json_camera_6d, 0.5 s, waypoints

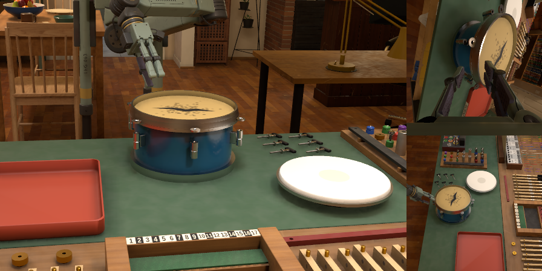R -142 -162 1547, 34 90 -28, 44 -42 -80, 42. Base. Camera 554, 4 -94 -33
{"arm": {"position": [-0.142, -0.162, 1.547], "rotation": [0.832, -0.153, 0.534, 0.436, -0.417, -0.798], "gripper": 0.042}, "base": [0.000, 0.000, 0.000]}

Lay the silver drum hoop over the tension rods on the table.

{"arm": {"position": [-0.122, -0.112, 1.531], "rotation": [0.836, -0.145, 0.529, 0.431, -0.423, -0.797], "gripper": 0.042}, "base": [0.000, 0.000, 0.000]}
